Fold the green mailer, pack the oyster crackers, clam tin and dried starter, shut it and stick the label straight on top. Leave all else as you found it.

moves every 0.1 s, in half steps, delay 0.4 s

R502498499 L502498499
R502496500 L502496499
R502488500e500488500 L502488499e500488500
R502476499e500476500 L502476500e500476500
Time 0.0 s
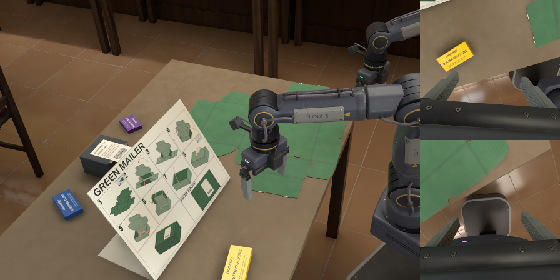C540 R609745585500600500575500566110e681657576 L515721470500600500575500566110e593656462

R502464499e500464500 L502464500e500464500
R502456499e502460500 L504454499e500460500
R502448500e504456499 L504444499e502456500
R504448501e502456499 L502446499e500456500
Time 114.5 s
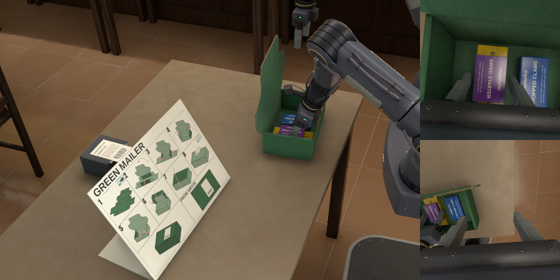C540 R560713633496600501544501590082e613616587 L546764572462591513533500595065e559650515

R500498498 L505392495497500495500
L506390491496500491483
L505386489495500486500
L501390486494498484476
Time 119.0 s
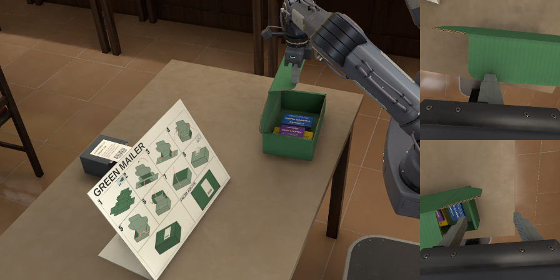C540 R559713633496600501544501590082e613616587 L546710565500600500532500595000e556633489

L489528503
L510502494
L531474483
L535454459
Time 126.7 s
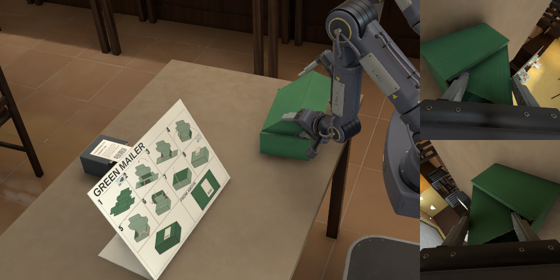C540 R562742607417550474556576466074e614635616 L543742555452550572435425509075e569635511

hold
hold
L501498494500500500500
L508488475
L516476452
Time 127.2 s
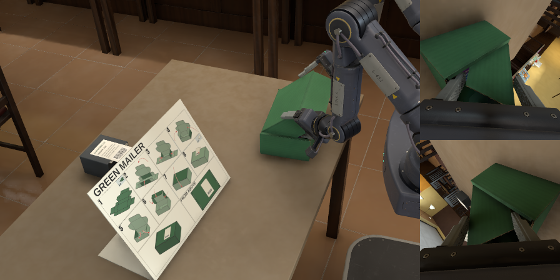C540 R561742607417550474556576467074e614635616 L544742555453550572435425509086e569635511

L522460427500500500500e507460456
L522450417496500499494
L515452440483496492500
L506460475473492485488
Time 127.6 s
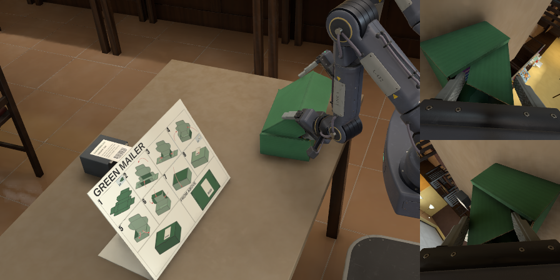C540 R561742607418550473556576467074e614635616 L545741553453550572435425510087e569634510

L504468501467490482500
L502472509466490479482
L502474511466490479500
L502474511465490481495
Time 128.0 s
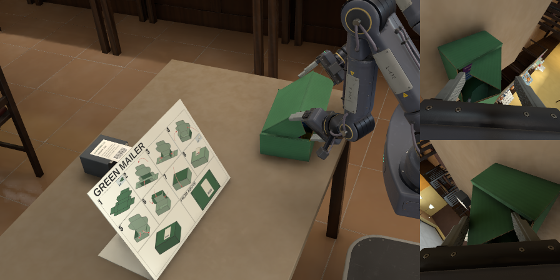C540 R561742606418550473557576467074e614635616 L548732539453557567432428514087e573622498

L503472511465492481500
L504472509466492479494
L502472509466490479500
L503474511465490481496e532508539
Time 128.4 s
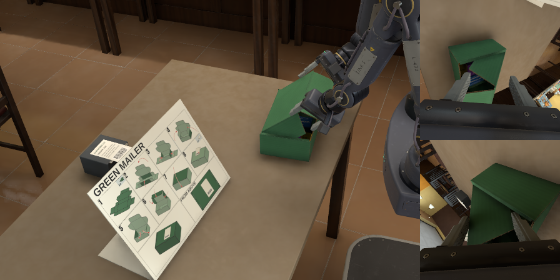C540 R561742606418550473557576467074e614635616 L548726541459578548421444524064e591610488

L511478530467492484500
L519486550471492485500
L529502575
L534516589493498496500
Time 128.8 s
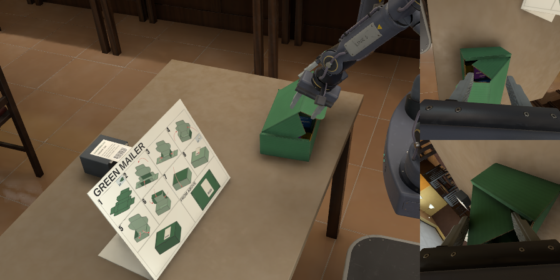C540 R561742606418550473557576467074e614635616 L549720544469592525413462530054e604608492

L527534566
L515548539
L501548513
L495542503
